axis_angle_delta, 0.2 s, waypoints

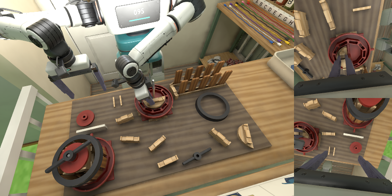R 400 -300 219, 0 0 -100, 0 -100 0, 128. L 459 -38 111, 2 30 -96, -100 4 -1, 17. Base. Camera 789 -116 664, -53 10 -84, 26 96 -5

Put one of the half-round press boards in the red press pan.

right position: 0.0 0.0 0.0
left position: -0.2 0.0 -0.8; rotation: 0.32 0.94 0.06 0.1; gripper: 0.0
base: 0.0 0.0 0.0
